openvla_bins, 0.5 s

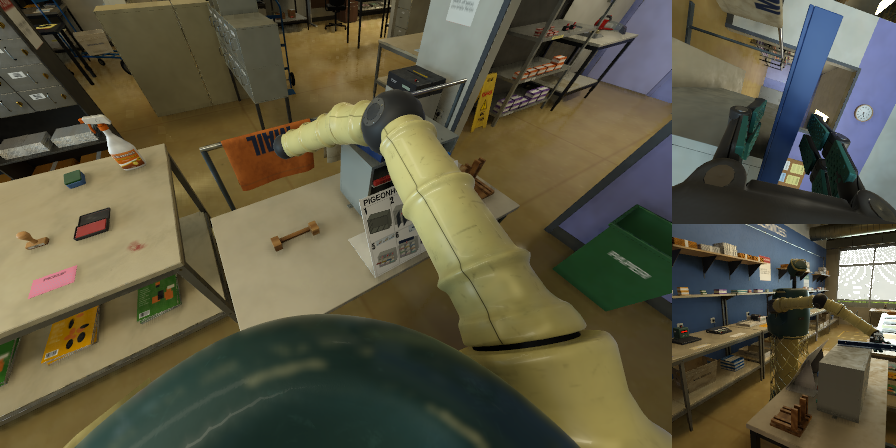R 9 -373 904, 81 -43 40, 3 -64 -76, 56. Base. Head 8 51. Camera 766, 0 -62 -78

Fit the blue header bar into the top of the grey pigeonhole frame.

128 128 128 134 132 122 37 128 128 128 128 128
